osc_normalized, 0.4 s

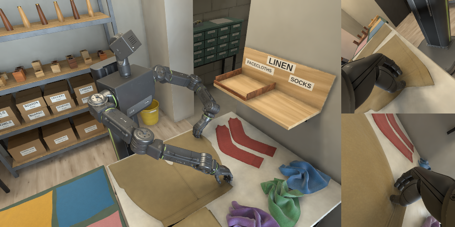R 666 9 14, 20 -7 -98, 36 93 1, 21, tips 13 23 104, 18 57 105, 4 57 105, -10 57 102, -23 59 92. L 372 229 13, 0 0 -100, 36 93 0, 16, tips 13 -25 104, 17 -53 104, 3 -55 104, -10 -56 102, -23 -58 92. Base. Camera 929 -602 907, -56 59 -58, 76 64 -8

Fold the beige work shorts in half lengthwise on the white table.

[-0.013, -0.024, 0.003, -0.005, 0.009, 0.000, 1.00, 0.029, 0.237, -0.128, -0.005, -0.136, -0.052, 0.000, -0.066, -0.023, 0.000, -0.012, 0.000, 0.001, -0.013, 0.000, -0.009, -0.027, 0.002, 0.000, 0.000, 0.000, 1.00, 0.029, -0.230, -0.112, -0.009, 0.123, -0.054, 0.000, 0.049, -0.029, -0.003, 0.024, 0.000, -0.004, 0.031, 0.000, 0.000, 0.000, 0.000]
